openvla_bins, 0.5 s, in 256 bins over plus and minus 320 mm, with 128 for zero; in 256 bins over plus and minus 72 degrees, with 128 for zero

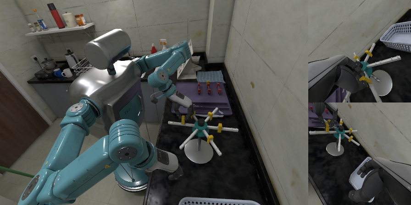R 19 223 448, -12 75 65, 99 6 12, 52, tips 15 14 124, 21 80 125, 4 80 125. L 140 68 676, 14 78 61, -95 -5 30, 10, tips 15 -34 124, 23 -58 125, 7 -59 126. Base. Camera 766, -14 -77 -62

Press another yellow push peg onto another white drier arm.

128 128 128 128 128 128 138 128 128 128 128 128 128 128 128 128 129 134 133 128 128 128 0 128 127 128 128 129 128 128 129 128 128 128 128
